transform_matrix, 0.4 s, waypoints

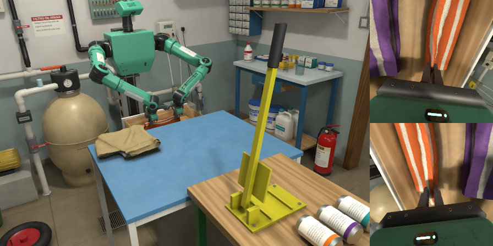R 453 -51 760, -46 0 -89, 89 0 -46, 13. L 455 141 758, -45 1 -89, -89 0 45, 7. Base. Camera 2234 -698 1586, -81 42 -41, 48 88 -5
right matrix: 0.004 0.887 -0.461 0.453 1.000 -0.004 0.001 -0.051 -0.002 -0.461 -0.887 0.760; gripper: 0.013
left matrix: -0.005 -0.892 -0.451 0.455 -1.000 0.001 0.009 0.141 -0.007 0.451 -0.892 0.758; gripper: 0.007
base: 0.000 0.000 0.000

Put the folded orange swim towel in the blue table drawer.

right matrix: 0.004 0.861 -0.508 0.469 1.000 -0.003 0.002 -0.050 0.001 -0.508 -0.861 0.738; gripper: 0.008
left matrix: -0.005 -0.864 -0.503 0.471 -1.000 0.000 0.010 0.141 -0.009 0.503 -0.864 0.736; gripper: 0.005
